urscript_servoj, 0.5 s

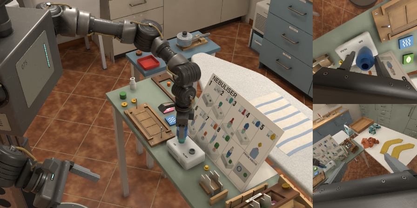R joints 31 106 -20 143 -41 -18 -52, 449 -424 470, 82 15 -56, 16 -99 -2, 110. L joints 77 19 -96 64 -75 -7 139, 597 201 116, 1 0 -100, -6 100 0, 57. Torso joints 916. Camera 705 -917 1213, -14 75 -65, 98 18 -1
servoj([0.5363, 1.8576, -0.3551, 2.4968, -0.7143, -0.3056, -0.9061]) # right
rq_move(0) # right
servoj([1.3369, 0.3259, -1.6708, 1.1232, -1.3124, -0.1293, 2.4186]) # left
rq_move(124) # left
set_torso([0.916])

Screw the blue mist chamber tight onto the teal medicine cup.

servoj([1.3373, 0.3238, -1.6722, 1.1182, -1.3123, -0.1271, 2.4083]) # left
rq_move(174) # left
